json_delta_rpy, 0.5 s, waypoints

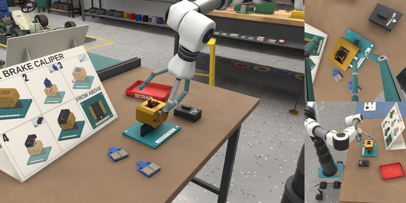R 467 -96 105, 33 -3 -94, -94 7 -33, 79, tips 0 -114 192, 10 6 200, -11 5 199. Base. Camera 74 613 527, 48 -76 -44, -84 -54 2

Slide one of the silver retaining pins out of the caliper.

{"arm": {"position": {"x": -28.0, "y": 2.9, "z": -0.8}, "rotation": {"roll": 0.4, "pitch": -0.1, "yaw": 0.3}, "grip": 0.37, "thumb": {"thumb_x": 0.0, "thumb_y": -0.2, "thumb_z": -0.1}, "index": {"index_x": -7.4, "index_y": -1.3, "index_z": -2.5}, "middle": {"middle_x": 11.3, "middle_y": -3.1, "middle_z": -4.1}}, "base": {"forward": 0.0, "left": -0.1, "turn_left": 0.0}}
